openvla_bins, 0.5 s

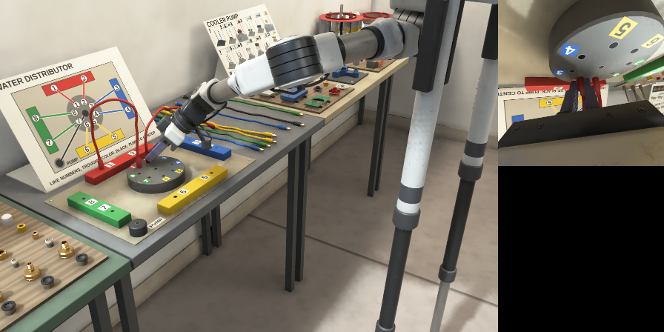R -261 -29 1305, -70 64 33, 0 47 -88, 12. Base. Camera 641, -2 -88 -47

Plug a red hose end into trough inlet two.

128 128 128 128 128 128 61 128 128 128
